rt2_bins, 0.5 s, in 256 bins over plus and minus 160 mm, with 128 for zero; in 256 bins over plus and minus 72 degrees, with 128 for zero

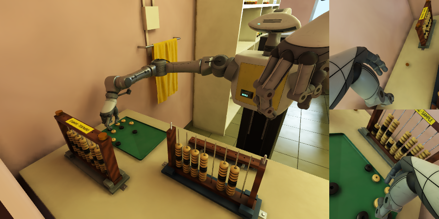R 700 -502 60, 0 1 -100, 88 48 0, 22, tips 15 24 122, 17 78 124, 7 47 80, -11 44 71. L 702 209 434, 0 0 -100, -87 50 0, 54, tips 13 -16 134, 26 -86 135, 6 -86 135, -11 -44 71. Base. Camera 1015 250 577, -59 -64 -49, -71 70 -6

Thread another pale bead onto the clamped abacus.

0 129 115 104 128 128 129 200 128 128 128 128 128 128 128 128 128 128 128 128 128 128 128 128 128 128 122 128 128 128 128 128 128 128 128 128 128 128 128 128 128 128
